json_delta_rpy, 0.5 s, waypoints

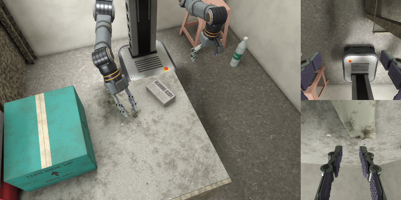R 763 -319 830, 58 21 -79, -34 94 0, 34. L 597 96 829, 0 0 -100, 0 -100 0, 106. Camera 1212 -388 1590, -52 18 -84, 32 95 1

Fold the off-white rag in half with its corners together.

{"right": {"position": {"x": -0.1, "y": 0.6, "z": 6.3}}, "left": {"position": {"x": 0.2, "y": -0.1, "z": -0.2}, "rotation": {"roll": -0.1, "pitch": -0.1, "yaw": 0.0}}}
